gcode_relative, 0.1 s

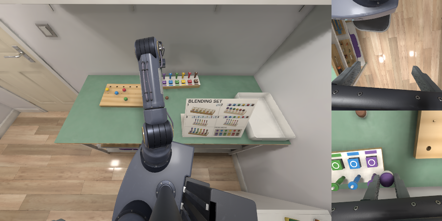R 235 -755 950, 2 -6 -100, 95 31 0, 29. L 278 208 1109, 0 0 -100, 0 100 0, 110. Base. Head -75 60. Camera -11 -66 1588, 13 -48 -87, -97 -26 0

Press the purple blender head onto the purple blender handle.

T1 G91 G1 X-8.4 Y-14.7 Z-3.9 A0.0 B0.0 C0.0 S18.0
